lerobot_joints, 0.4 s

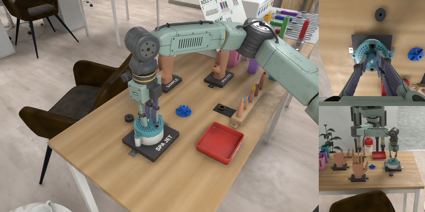R joints 43 103 -81 96 104 -98 -113, 737 56 93, 0 0 -100, -21 -98 0, 23. Torso joints 601. Base. Camera 462 513 579, 35 -69 -64, -90 -44 -3
{"j1.pos": 43.3, "j2.pos": 102.8, "j3.pos": -80.9, "j4.pos": 96.2, "j5.pos": 103.9, "j6.pos": -97.6, "j7.pos": -113.1, "grip.pos": 20, "t1.pos": 600.5, "forward.pos": 0.0, "left.pos": 0.0, "turn_left.pos": 0.0}

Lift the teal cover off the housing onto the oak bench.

{"j1.pos": 42.5, "j2.pos": 106.6, "j3.pos": -77.1, "j4.pos": 93.7, "j5.pos": 107.8, "j6.pos": -101.3, "j7.pos": -113.1, "grip.pos": 1, "t1.pos": 600.9, "forward.pos": 0.0, "left.pos": 0.0, "turn_left.pos": 0.0}
